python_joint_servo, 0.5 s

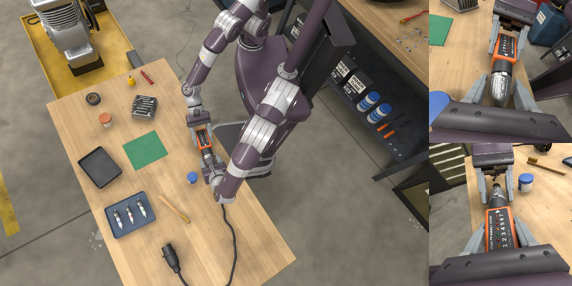R joints -37 17 82 46 -91 -46 -136, 341 225 28, -12 81 -57, 99 15 1, 56. L joints 49 37 36 84 -143 -70 -157, 329 309 25, 6 -80 -60, -99 -14 10, 57. Torso joints 719. Base. Camera 465 681 1060, -15 -39 -91, -98 18 9
right.servo_j([-0.644, 0.294, 1.429, 0.795, -1.588, -0.807, -2.365])
right.gripper.move(0.056)
left.servo_j([0.859, 0.650, 0.637, 1.474, -2.498, -1.215, -2.739])
left.gripper.move(0.057)
torso.move(0.719)
base.move(0.000, 0.000, 0.000)

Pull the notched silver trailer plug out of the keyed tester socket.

right.servo_j([-0.643, 0.292, 1.428, 0.799, -1.595, -0.804, -2.361])
right.gripper.move(0.046)
left.servo_j([0.847, 0.618, 0.652, 1.504, -2.480, -1.184, -2.744])
left.gripper.move(0.017)
